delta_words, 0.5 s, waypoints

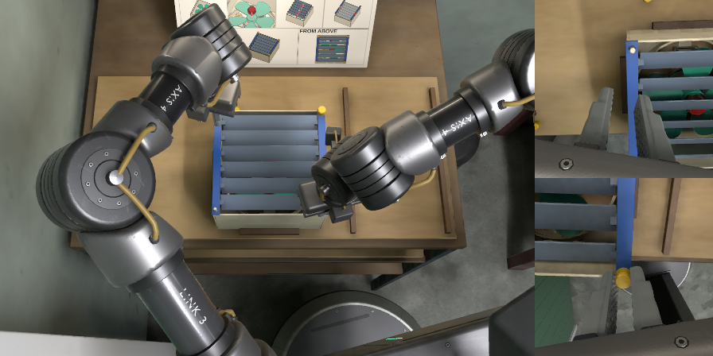R 118 892 238, 0 100 0, 96 0 27, 14. L -93 848 395, 0 100 0, 97 0 -26, 22. Base. Camera 1045, 1 95 31, 100 -1 0

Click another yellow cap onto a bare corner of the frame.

R down 8 close 14 L right 0 B500500500
